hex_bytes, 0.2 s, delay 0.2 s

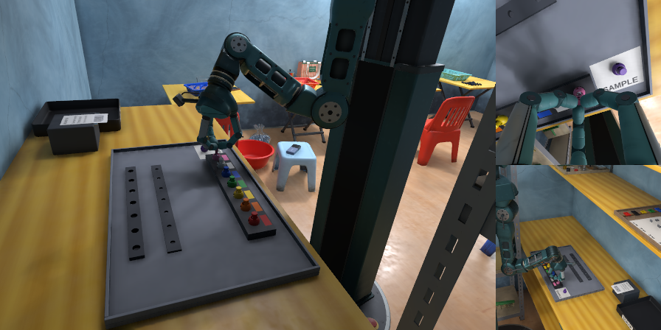R -62 342 741, 0 100 -1, 54 1 84, 6, tips 0 -10 137, 11 6 137, -9 5 137. Base. Camera 394, 2 46 89, 100 -5 0

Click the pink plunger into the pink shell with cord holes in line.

7FF802823800800800EFE800800800800800800800800800800800800
